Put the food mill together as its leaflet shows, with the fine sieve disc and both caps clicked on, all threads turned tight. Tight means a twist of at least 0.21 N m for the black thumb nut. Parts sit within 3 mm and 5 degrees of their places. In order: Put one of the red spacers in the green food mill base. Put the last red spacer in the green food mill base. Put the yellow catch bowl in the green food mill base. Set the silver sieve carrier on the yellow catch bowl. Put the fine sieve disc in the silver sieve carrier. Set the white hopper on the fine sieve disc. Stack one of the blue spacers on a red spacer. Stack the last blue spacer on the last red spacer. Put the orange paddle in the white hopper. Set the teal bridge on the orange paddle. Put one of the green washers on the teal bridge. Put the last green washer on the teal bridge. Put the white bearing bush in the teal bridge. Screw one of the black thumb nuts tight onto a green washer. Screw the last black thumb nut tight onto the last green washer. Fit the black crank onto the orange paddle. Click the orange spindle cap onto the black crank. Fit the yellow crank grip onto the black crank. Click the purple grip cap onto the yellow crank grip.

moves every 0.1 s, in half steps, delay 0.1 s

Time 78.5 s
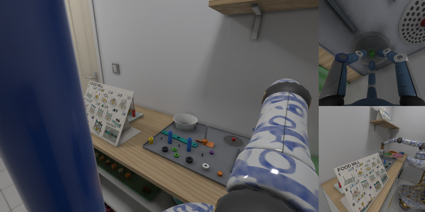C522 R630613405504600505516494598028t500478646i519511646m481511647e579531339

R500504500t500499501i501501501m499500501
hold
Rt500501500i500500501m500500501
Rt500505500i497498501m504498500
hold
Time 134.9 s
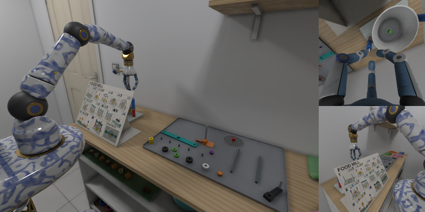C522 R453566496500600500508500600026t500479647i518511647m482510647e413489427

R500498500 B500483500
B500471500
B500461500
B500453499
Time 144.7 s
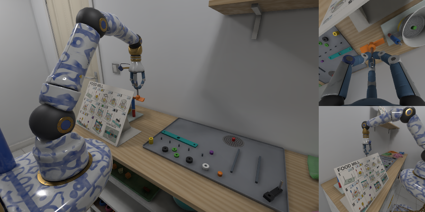C522 R468557471501600499508500600004t500490646i509505646m491505646e443482395

hold
R500498500
hold
hold
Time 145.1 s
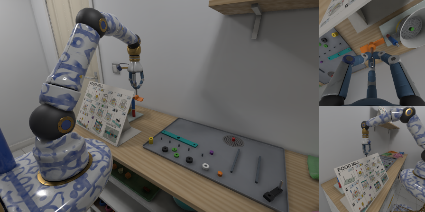C522 R466557472500600500508500600004t500490646i509505646m491505646e443483395

B500505500
B500514500
B500524500
B500532500
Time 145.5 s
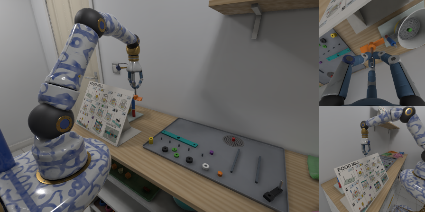C522 R463557474500600500508500600004t500490646i509505646m491505646e441483397

B500538500
B500543501
B499546501
B499546500
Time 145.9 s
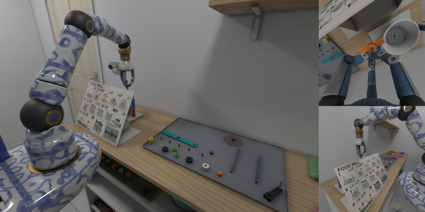C522 R449557484500600500507500600004t500490646i509505646m491505646e427483406

B500544500
B500540500
B500534500
B500527500
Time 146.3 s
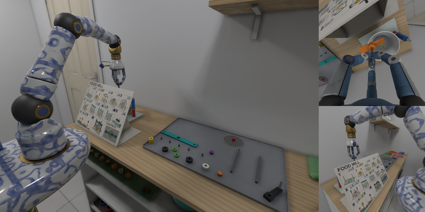C522 R433557495500600500507500600004t500490646i509505646m491505646e411483417

B500518500
B500508500
hold
hold
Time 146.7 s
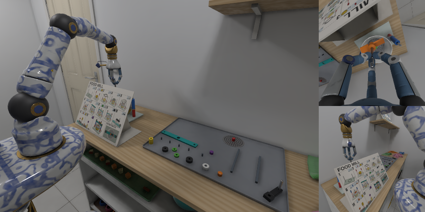C522 R428557498500600500507500600004t500490646i509505646m491505646e404483422

hold
hold
R503506505
R509518511
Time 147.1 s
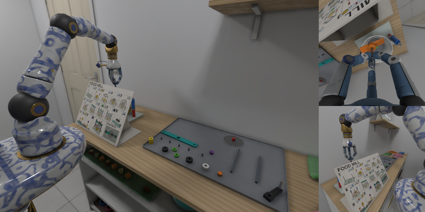C522 R428557498500600500507500600004t500490646i509505646m491505646e404483422

R513536523
R519550533
R521554538
R520554536501502498500
